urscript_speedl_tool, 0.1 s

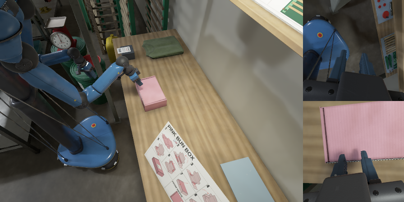R -93 826 771, 37 91 17, 41 0 -91, 32. L -457 877 881, 26 97 2, 93 -24 -27, 30. Base. Camera 970, -1 81 59, 100 1 0

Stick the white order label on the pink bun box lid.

speedl(in_tool([0.000, 0.000, 0.000, 0.00, 0.00, 0.00]), a=5) # right
rq_move(169) # right
speedl(in_tool([0.000, 0.000, 0.000, 0.00, 0.00, 0.00]), a=5) # left
rq_move(173) # left
set_base([-0.121, 0.136, 0.16])
